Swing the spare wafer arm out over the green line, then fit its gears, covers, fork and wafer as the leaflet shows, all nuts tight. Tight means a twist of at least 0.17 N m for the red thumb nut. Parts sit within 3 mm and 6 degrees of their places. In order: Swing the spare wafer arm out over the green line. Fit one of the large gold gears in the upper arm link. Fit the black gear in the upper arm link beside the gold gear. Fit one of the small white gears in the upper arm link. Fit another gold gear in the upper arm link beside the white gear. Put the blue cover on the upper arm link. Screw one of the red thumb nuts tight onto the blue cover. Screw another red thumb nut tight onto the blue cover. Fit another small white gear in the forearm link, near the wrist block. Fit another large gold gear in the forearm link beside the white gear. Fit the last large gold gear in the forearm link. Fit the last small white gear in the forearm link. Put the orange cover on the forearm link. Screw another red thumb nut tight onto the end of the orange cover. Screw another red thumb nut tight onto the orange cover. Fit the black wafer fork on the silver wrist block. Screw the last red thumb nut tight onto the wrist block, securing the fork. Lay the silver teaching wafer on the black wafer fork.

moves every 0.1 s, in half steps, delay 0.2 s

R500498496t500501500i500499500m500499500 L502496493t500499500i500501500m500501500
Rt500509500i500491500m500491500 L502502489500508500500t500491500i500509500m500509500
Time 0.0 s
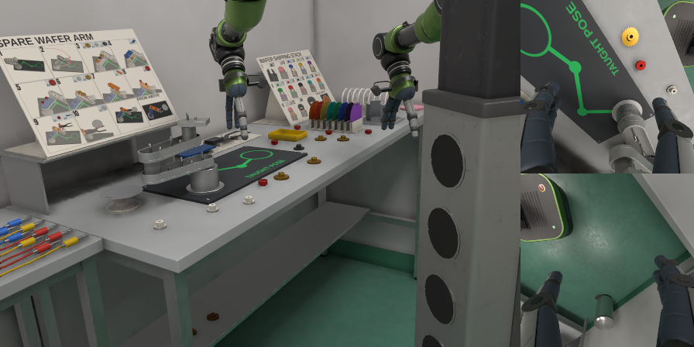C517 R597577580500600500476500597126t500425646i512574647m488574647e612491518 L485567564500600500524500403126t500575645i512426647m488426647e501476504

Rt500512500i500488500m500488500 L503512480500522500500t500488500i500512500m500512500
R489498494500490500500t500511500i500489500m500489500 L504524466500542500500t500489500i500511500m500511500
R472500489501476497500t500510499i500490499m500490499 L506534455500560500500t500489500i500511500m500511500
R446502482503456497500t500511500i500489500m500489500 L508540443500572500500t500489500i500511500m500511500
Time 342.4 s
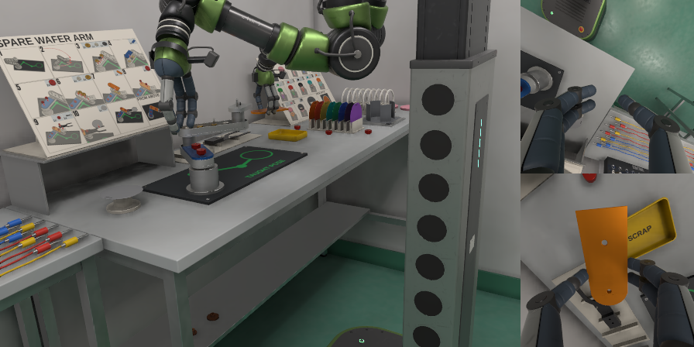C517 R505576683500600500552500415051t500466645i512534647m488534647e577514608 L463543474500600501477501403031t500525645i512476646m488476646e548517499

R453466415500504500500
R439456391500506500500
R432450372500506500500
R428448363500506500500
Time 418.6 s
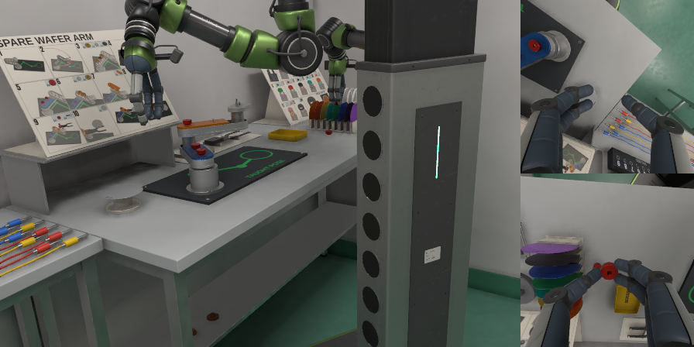C517 R567568665500600500456500410016t500484645i512518647m488516646e612518582 L443542497500600500489500401040t500529646i512472646m488472646e523518533

R463486469500484500500
R432476447500472500500t500507498i500491497
R411470429500464500500
R396466418500456500500
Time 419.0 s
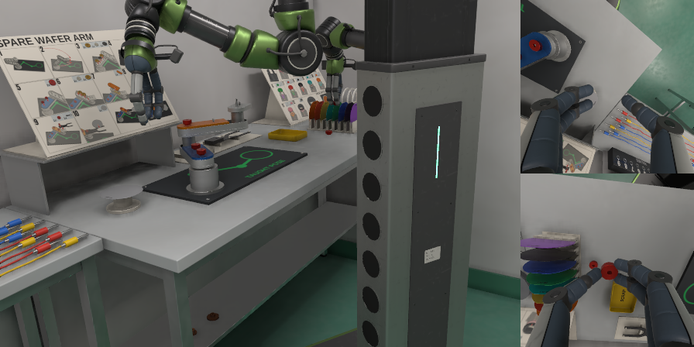C517 R562567662500600500462500408016t500484646i512518647m488516646e612518581 L443542498500600500489500401040t500529646i512472646m488472646e523518533

R388462414500454500500t500509497i500490497
R385462413498452501500t500510496i500490496m500494498
R383460412499452503500t500511496i500489496m500493498
R382460410499452503500
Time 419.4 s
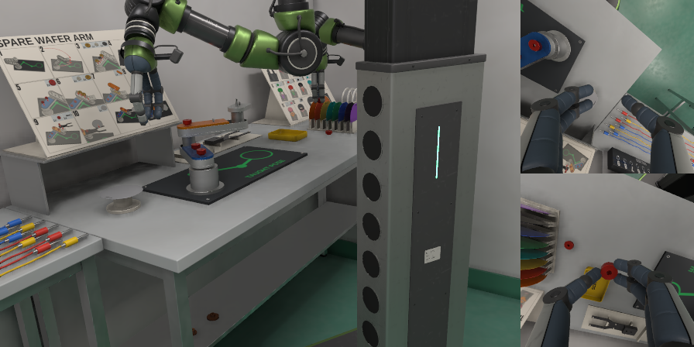C517 R545561649501600501485501401016t500484646i512518647m488516646e611518581 L443542498500600500489500401040t500529646i512472646m488472646e523518533

R384460409499452503500
R384460409498452501500
R384462409498450501500
R384464409498450501500
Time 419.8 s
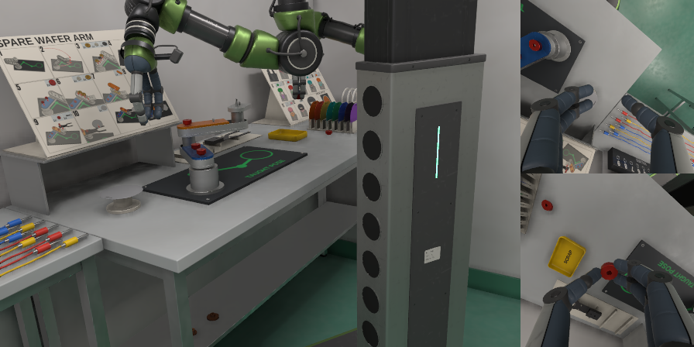C517 R526555635500600501511501401015t500484646i512517647m488516646e605517582 L443542498500600500489500401040t500529646i512472646m488472646e523518533

R384464409498450501500
R386464409499452503500
R386464409499452503500
R386464409499452503500
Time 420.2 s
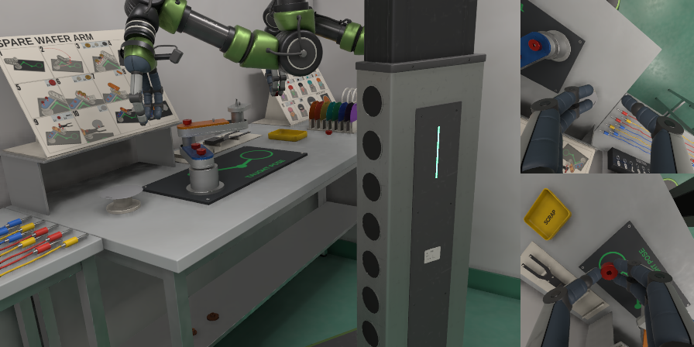C517 R507550621501600500538500407015t500484646i512517647m488516646e594516583 L442542498500600500489500401040t500529646i512472646m488472646e523518533

R384464409498452501500
R385466407500452500500
R387470406500450500500
R394480401499448503500
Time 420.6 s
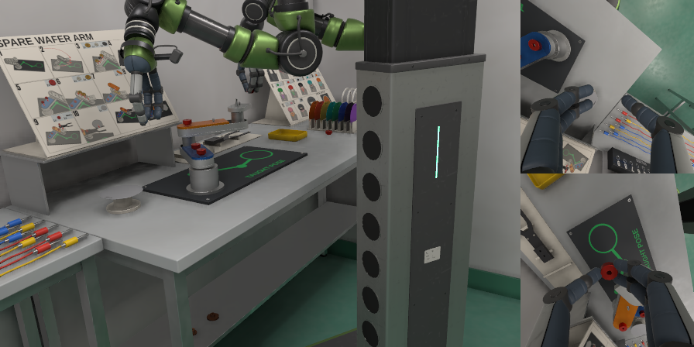C517 R489544606501600500561500420015t500484646i512517647m488516646e581512582 L442542498500600500489500401040t500529646i512472646m488472646e523518533

R403494398499448503500
R421516400499450503500
R442536409499452503500
R463548426499462503500
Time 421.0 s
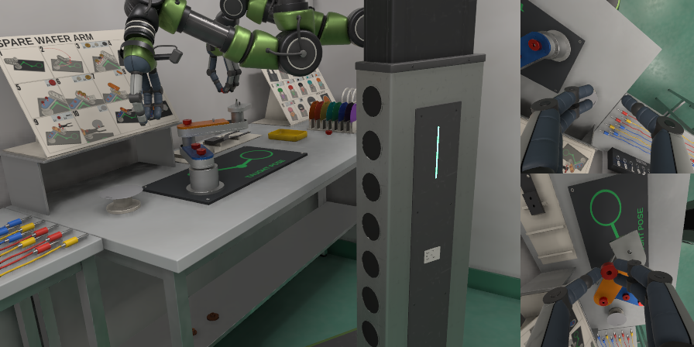C517 R472543591501600500580500441015t500484646i512517647m488516646e570507578 L442542498500600500489500401040t500529646i512472646m488472646e523518533

R481550445499472503500
R492544467499482503500
R499536481t500509497i500490497m500495498
R502524493t500507498i500492497m500496499
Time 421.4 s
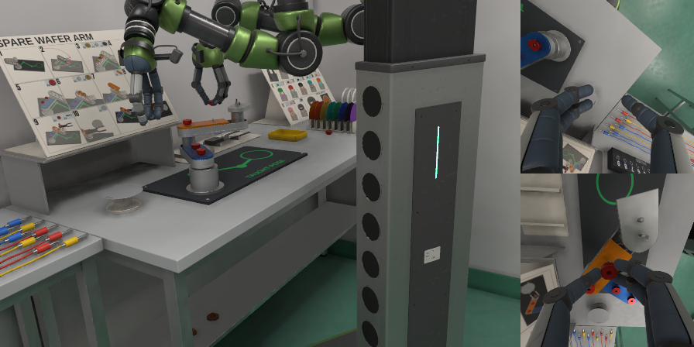C517 R467551581500600500590500456015t500484646i512517647m488516646e569506576 L443542497500600500489500401040t500529646i512472646m488472646e523518533

R503514497500498500500
Rt500508497
hold
hold
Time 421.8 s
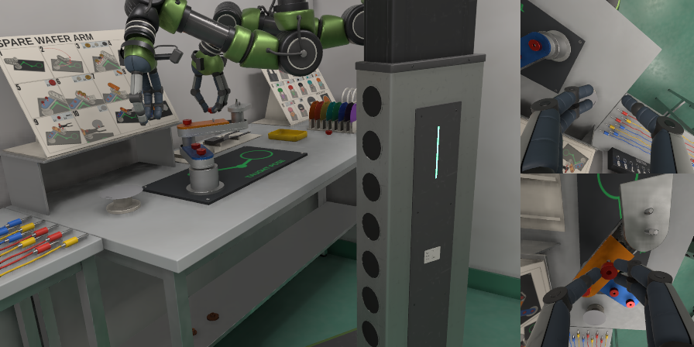C517 R467554580500600500591500458016t500484646i512517647m488516646e569506576 L443542498500600500489500401040t500529646i512472646m488472646e523518533

hold
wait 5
R502500499
R503504501
R503508501501502502500
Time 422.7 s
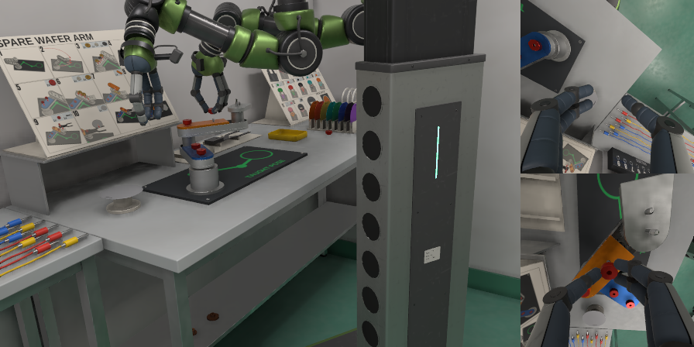C517 R467554580500600500591500458016t500484646i512518647m488516646e569506576 L443542498500600500489500401040t500529646i512472646m488472646e523518533

R503510501
R504510500
R504510499
R504512499500502500500
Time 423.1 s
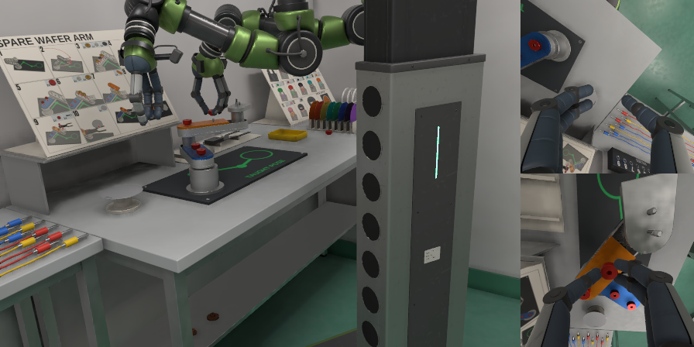C517 R467556580500600500590500457016t500484646i512518647m488516646e569506576 L443542498500600500489500401040t500529646i512472646m488472646e523518533

R502512499500508500500
R502510499500516500500
R502510499500522500500
R504510499500526500500
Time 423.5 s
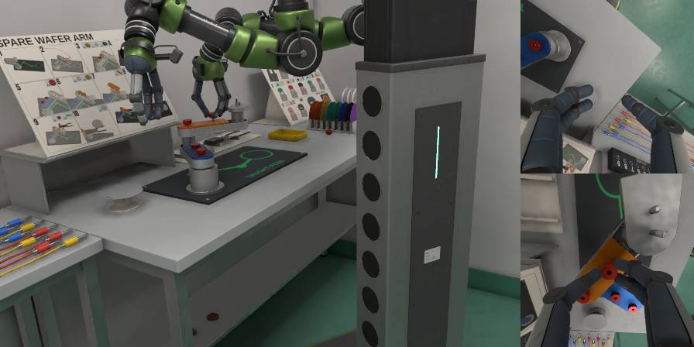C517 R467558580500600500589500454016t500484646i512518647m488516646e569506576 L443542498500600500489500401040t500529646i512472646m488472646e523518533

R502510499500526500500
R502506499501524502500
hold
Ri500490497m500494498
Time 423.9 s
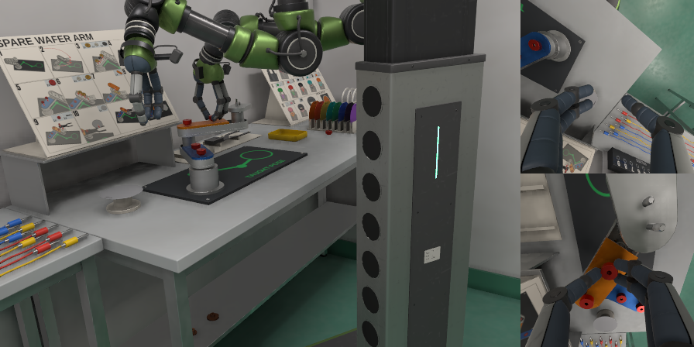C517 R467559580500600500582500442016t500484646i512518647m488516646e568505575 L443542498500600500489500401040t500529646i512472646m488472646e523518533

R502502499500502500500t500510497
Rt500511496i500489496m500493497
hold
R502498499
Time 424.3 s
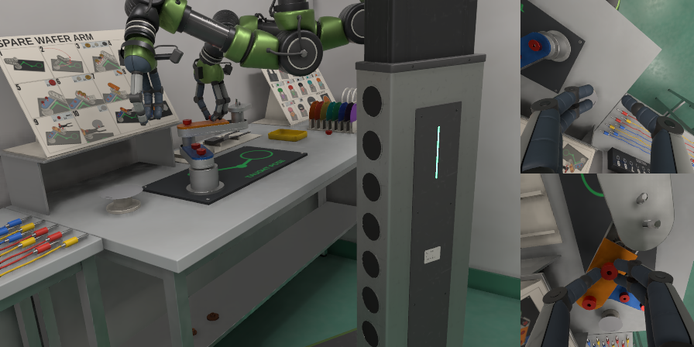C517 R467559580499600500580500440015t500484646i512518646m488515646e568505575 L443542497500600500489500401040t500529646i512472646m488472646e523518533

hold
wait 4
R502500499500546500500t500507498i500492498m500496499
R503500501500594500500
R503500501500632500500
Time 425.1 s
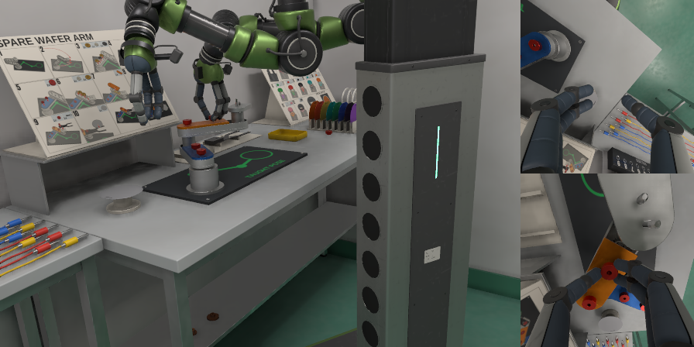C517 R467559580500600500577500436015t500484646i512518646m488515646e567505574 L443542498500600500489500401040t500529646i512472646m488472646e523518533

R503500501501646502500t500509497i500491498m500495499
R504500499503652501500t500510496i500490497
R504500499502654499500t500511495m500494498
R504500499502656499500
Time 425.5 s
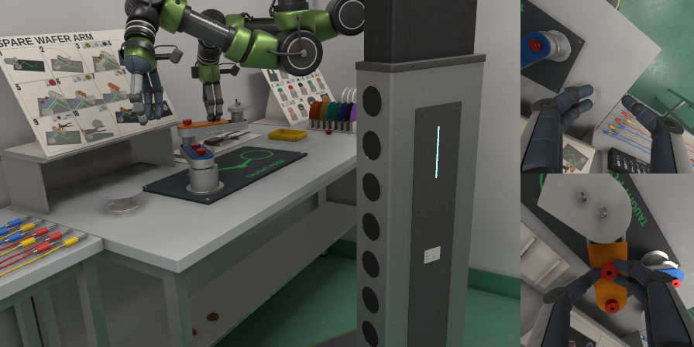C517 R467559580499600499515499401015t500484646i512517647m488515646e556497572 L443542498500600500489500401040t500529646i512472646m488472646e523518533

R504500500501648497500t500512496m500496499
R504498500501608497500
R504498500501562497500
hold
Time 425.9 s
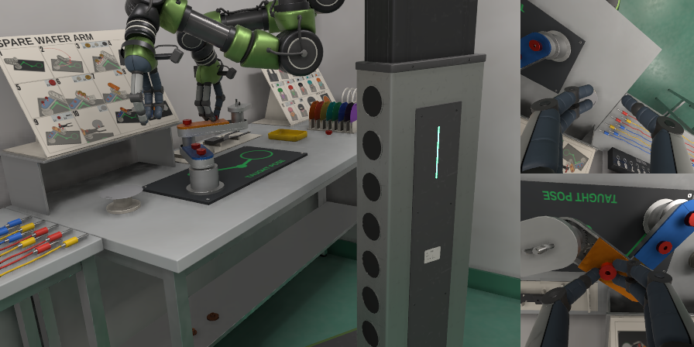C517 R467559581499600500441499420015t500483646i512516646m488514645e541481572 L443542498500600500489500401040t500529646i512472646m488472646e523518533

hold
R502498499500504500500
hold
hold
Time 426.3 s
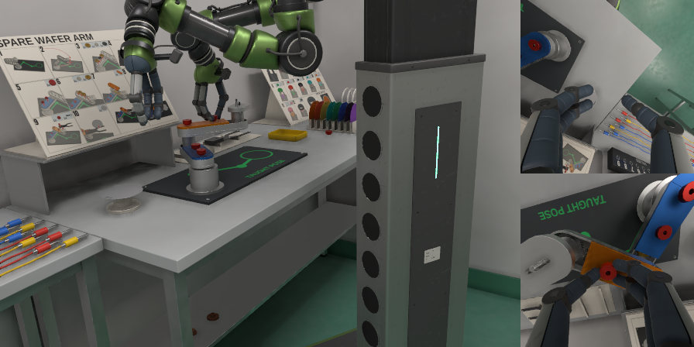C517 R468559581500600500432500427015t500483646i512516646m488514646e538478573 L443542497500600500489500401040t500529646i512472646m488472646e523518533

hold
R502498499
hold
hold
hold
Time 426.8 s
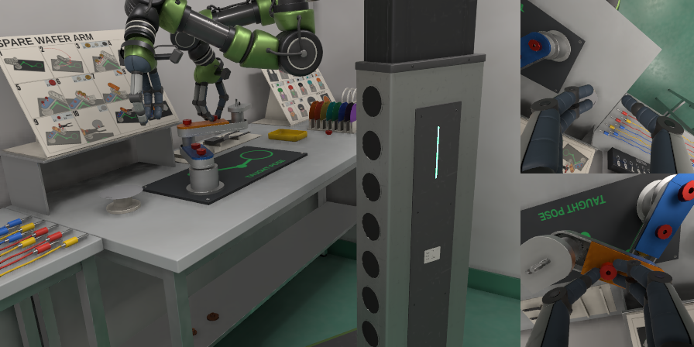C517 R468559581500600500431500427015t500483646i512516646m488514646e538478573 L443542498500600500489500401040t500529646i512472646m488472646e523518533

R502500499500496500500t500510496i500492497
R503500497500486500500t500504498i500497499m500499499
R501500497500452500500t500499500i500501500m500501500
R501500497499414503500t500498500i500502500m500502500
R502500499501386502500t500498500i500503500m500504500
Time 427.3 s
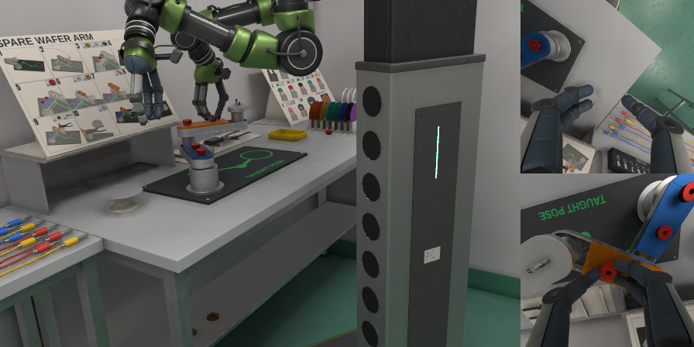C517 R468559581500600500434500425016t500482646i512517646m488514646e539480572 L443542498500600500489500401040t500529646i512472646m488472646e523518533

R504500500501370502500t500498500i500503500
R504498500503366501500i500501500
R504498500504364500500
R503496501504364500500m500501501
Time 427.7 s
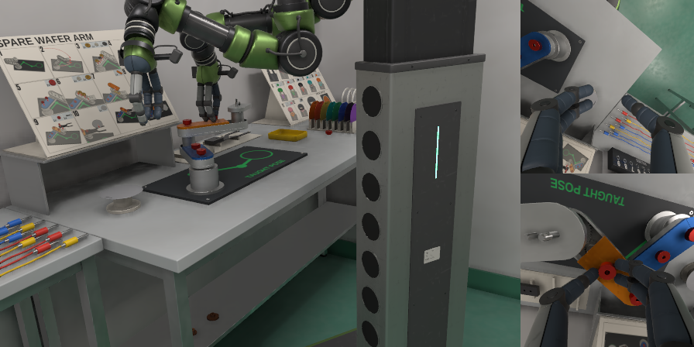C517 R467560580500600499488498401022t500479646i512520646m488518646e552494571 L442542498500600500489500401040t500529646i512472646m488472646e523518533

R503498501503364501500m500501501
R503498501503366501500
R502498499501372504500m500501500
R500496500501406504500
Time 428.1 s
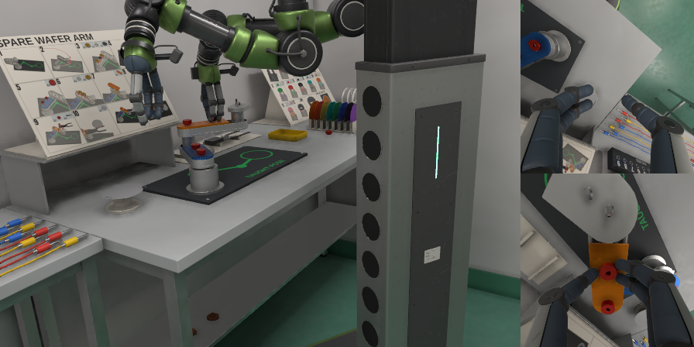C517 R467560580501600499559499419024t500479646i512520646m488519647e564503574 L443542497500600500489500401040t500529646i512472646m488472646e523518533

hold
hold
hold
hold
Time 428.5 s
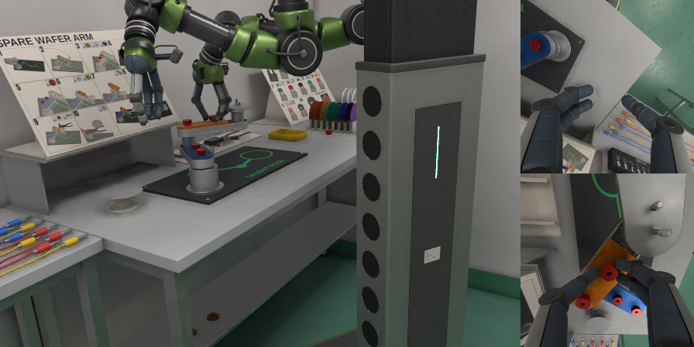C517 R467559580500600500590500456024t500479646i512520646m488520646e569506576 L443542498500600500489500401040t500529646i512472646m488472646e523518533

hold
Rt500506499m500496500
Ri500501500m500495500
Rt500506500i500501500
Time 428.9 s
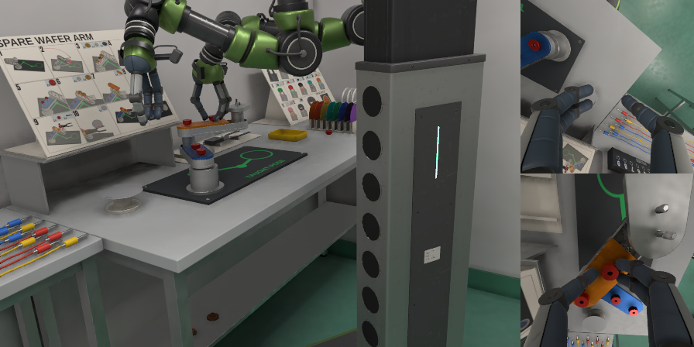C517 R467559580500600500590500457023t500480646i512520647m488519646e569506576 L442542497500600500489500401040t500529646i512472646m488472646e523518533

Rt500505500i500500501m500501500
Rt500502499i500497500m500497499
Rt500506497i500494498m500493498
R504500500500506500500t500506497i500494498
R504500500500542500500m500492497
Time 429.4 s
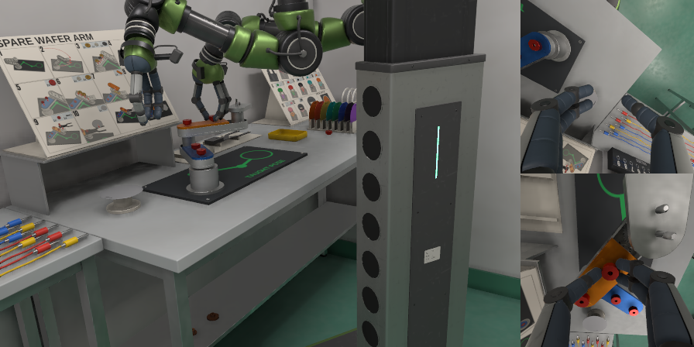C517 R467559580500600500590500457017t500485645i512520647m488518647e569506576 L442542498500600500489500401040t500529646i512472646m488472646e523518533

R507500502500582500500t500507498i500495499
R507498502500614500500
R507498502500630500500m500493498
R507498502500636500500t500509497m500493498
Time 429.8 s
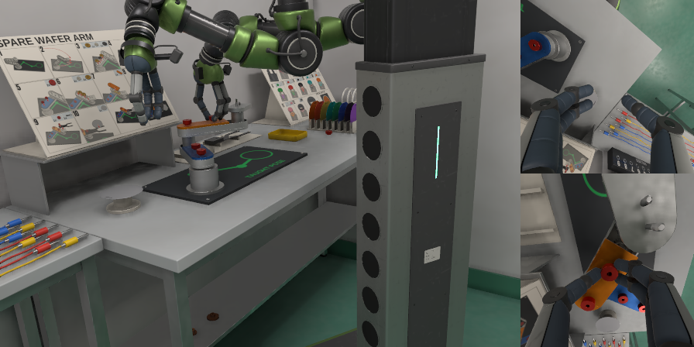C517 R467559580500600499571499430016t500484645i512518646m488517646e566504574 L443542497500600500489500401040t500529646i512472646m488472646e523518533

R507498502502638499500t500510496i500495499m500492498
R507498502502638499500t500511495i500494498m500491497
R509498501502638499500
R509498501502638499500t500510496
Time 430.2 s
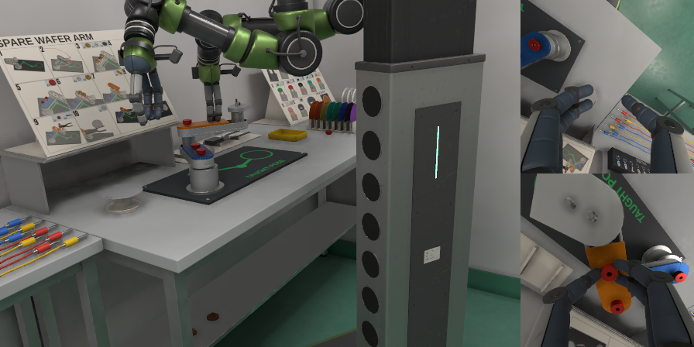C517 R468560581500600498505498400016t500485645i512518646m488517646e555496572 L442542498500600500489500401040t500529646i512472646m488472646e523518533

R509496501501630497500
R509496501501594497500
R507496502501554497500t500507498i500497499m500493498
hold
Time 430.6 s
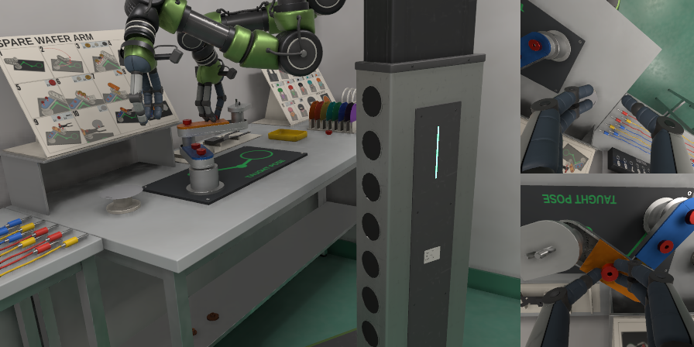C517 R468560581499600499440499420016t500485645i512518646m488517646e542483573 L442542498500600500489500401040t500529646i512472646m488472646e523518533

Ri500495498m500491497
hold
Rt500508497i500494498
Rt500506498i500495499m500492498
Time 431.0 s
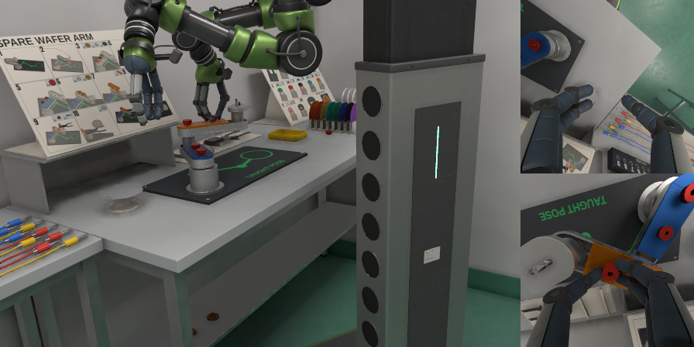C517 R468559581500600500432500427016t500485645i512519646m488518647e540480573 L443542497500600500489500401040t500529646i512472646m488472646e523518533

R504498499500496500500t500502499i500498499m500497499
R501498497501486502500t500499500i500501500m500501500
R500498496501452502500t500497500i500502500m500502500
R499498498501414502500i500502500m500502500
R501498497501386502500
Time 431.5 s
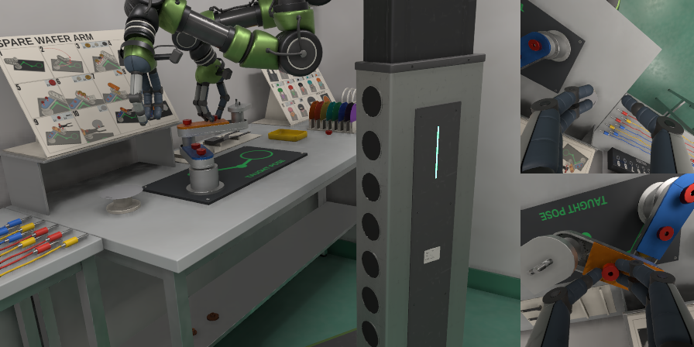C517 R468559581500600500435500424018t500484645i512520647m488519647e541482573 L442542498500600500489500401040t500529646i512472646m488472646e523518533

R502498499503372501500i500499500
R502496499503366501500i500498500
R502496499503364501500
R503496501503364503500
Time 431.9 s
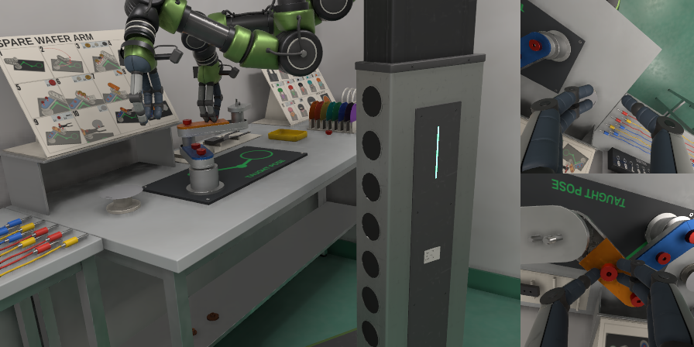C517 R468560581500600498488498401022t500482645i512521647m488520647e553495572 L443542498500600500489500401040t500529646i512472646m488472646e523518533

R503498501503366503500
R502498499503366503500
R502498499503372503500
R500498500501406504500t500502499
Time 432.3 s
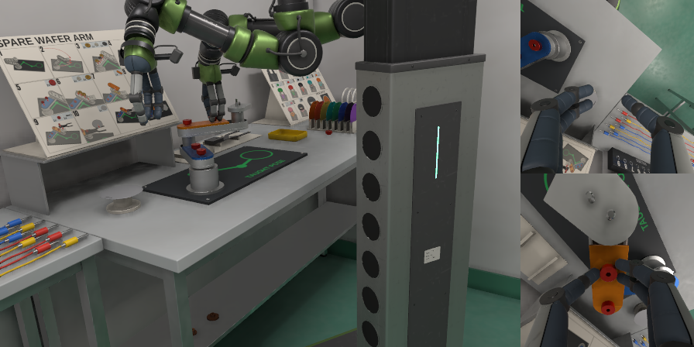C517 R468559581500600499559499419022t500481645i512520646m488521647e565504574 L443542498500600500489500401040t500529646i512472646m488472646e523518533

R500498500501446504500
hold
hold
hold
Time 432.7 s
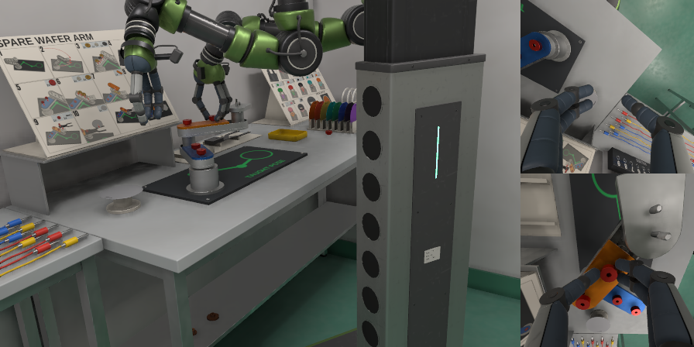C517 R467559581500600500590500456021t500482645i512520646m488521647e570506576 L443542498500600500489500401040t500529646i512472646m488472646e523518533

R504498500
Rt500498501i500496500m500495500
Ri500495500m500494500
Rt500498501m500494500
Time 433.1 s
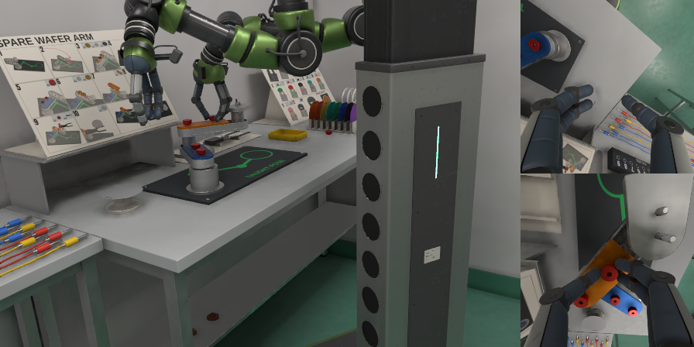C517 R467559581499600500591500458020t500482645i512519647m488520647e570507576 L442542497500600500489500401040t500529646i512472646m488472646e523518533

Ri500495500m500500499
Rt500502499i500498499m500496498
Rt500506498i500496498m500493497
Rt500508498i500495498m500492498
hold
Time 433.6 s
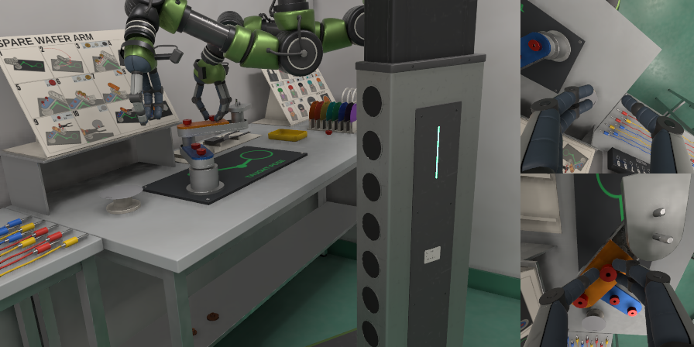C517 R467559580499600500591500458017t500482645i512515646m488517647e570507576 L443542497500600500489500401040t500529646i512472646m488472646e523518533

R502498499500506500500t500507498i500494498m500492498
R504498500500542500500t500505498
R506498500500582500500
R506498500500614500500i500495498
R504498500500630500500i500497499
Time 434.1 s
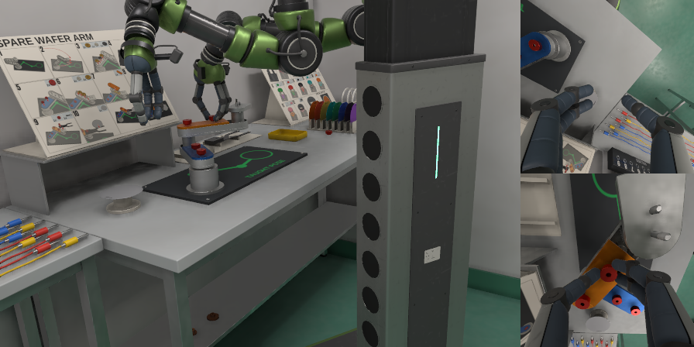C517 R468559581500600499582500443016t500482645i512514646m488517647e569506575 L443542498500600500489500401040t500529646i512472646m488472646e523518533

R504498500502636499500
R504498500502638499500
R506498500502638499500
R506498500502638499500
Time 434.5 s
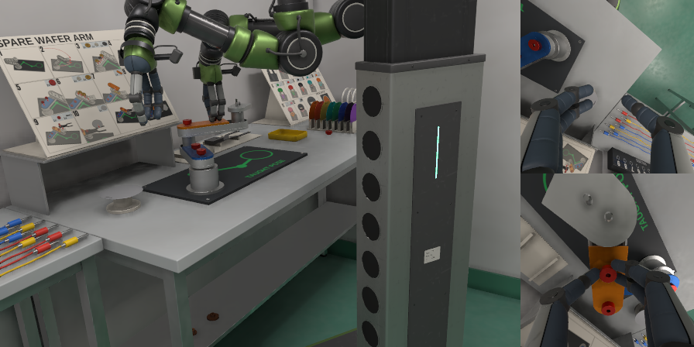C517 R468560580500600499524499403016t500482645i512514646m488516647e559499572 L442542497500600500489500401040t500529646i512472646m488472646e523518533

R506496500502638499500
R507496502501632497500
R507496502503596497500
R508496503501556497500t500507498i500496499m500492497
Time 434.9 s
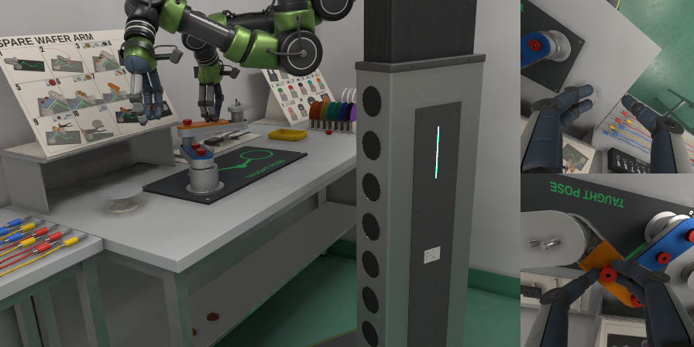C517 R468560580499600499451499413016t500482645i512514646m488517647e545486572 L442542498500600500489500401040t500529646i512472646m488472646e523518533

Rt500508497i500495498m500490496
Rt500508497i500493498m500489496
hold
Rm500488496
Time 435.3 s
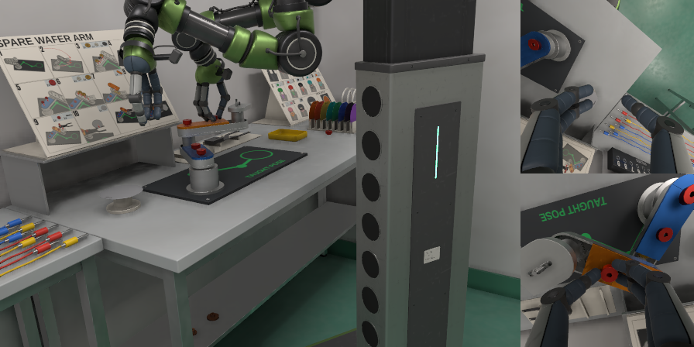C517 R469559580500600500432500427016t500484644i512515646m488518647e540481573 L442542497500600500489500401040t500529646i512472646m488472646e523518533

Rt500505499i500494498m500490497
R503498501500496500500t500501499i500498499m500497499
R501498502500486500500t500499500i500501500m500501500
R499498503499450503500t500498500i500502500m500502500
R498498501499412503500t500498500
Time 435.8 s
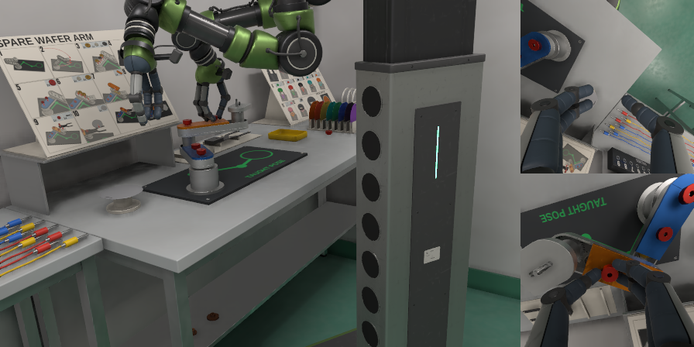C517 R469559580501600500432500426018t500483644i512516647m488519647e540480573 L442542497500600500489500401040t500529646i512472646m488472646e523518533

R500498500501384502500
R502498499503372501500
R502498499503366501500
R502498499503366501500
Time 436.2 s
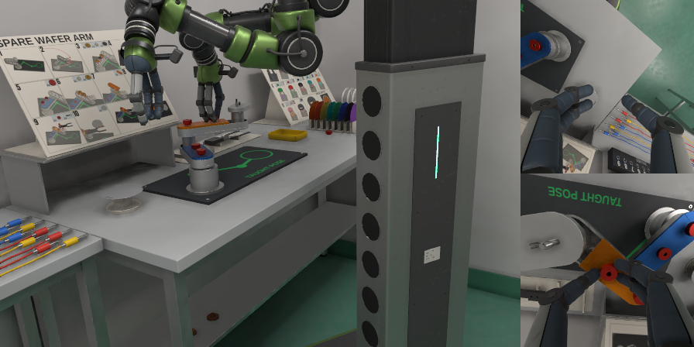C517 R468559581500600499479499402021t500481644i512518647m488520647e550491572 L443542498500600500489500401040t500529646i512472646m488472646e523518533

R503498501503364501500
R503498501501364504500
R503498501501364504500
R502496499501372504500
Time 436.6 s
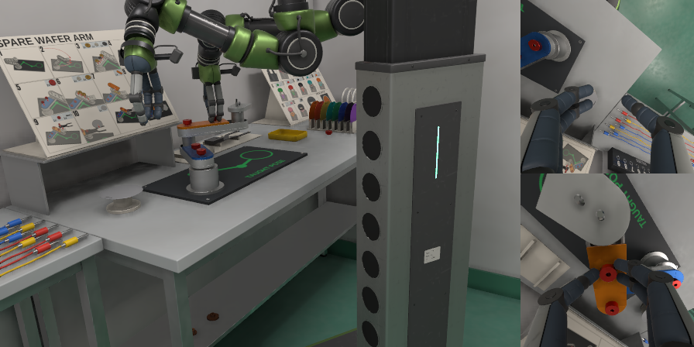C517 R468560580501600499551498414022t500481644i512518647m488520647e562502573 L443542498500600500489500401040t500529646i512472646m488472646e523518533

R500496500501408504500
R500496500501446504500t500501500
hold
Ri500502500
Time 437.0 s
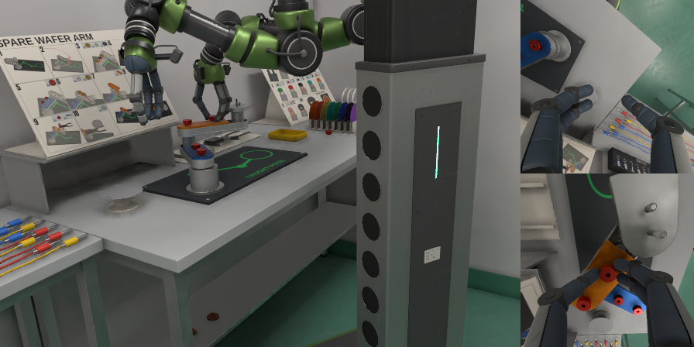C517 R467559580500600500589500454021t500481644i512518647m488520647e569506576 L443542498500600500489500401040t500529646i512472646m488472646e523518533

Rt500500501
hold
Rt500502501i500495500m500494499
Rt500504500m500493499
Rt500505500i500494500
